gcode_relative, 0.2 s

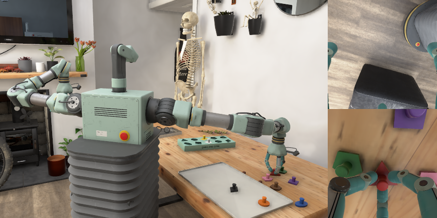R 337 -727 26, 0 0 -100, -61 80 0, 20, tips 0 -18 147, 16 9 147, -15 9 147. L 277 457 287, 0 0 -100, 0 -100 0, 142, tips 0 82 147, 71 -41 147, -71 -41 147. Base. Camera -1037 -480 609, 95 25 -21, 25 -97 2

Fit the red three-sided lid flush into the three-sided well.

T1 G91 G1 X0.0 Y0.3 Z4.3 A0.0 B0.0 C-0.2 S9.6
T1 M100 (thumb) 0.0 3.4 -0.1
T1 M100 (index) -2.6 -1.5 -0.1
T1 M100 (middle) 2.6 -1.4 0.1
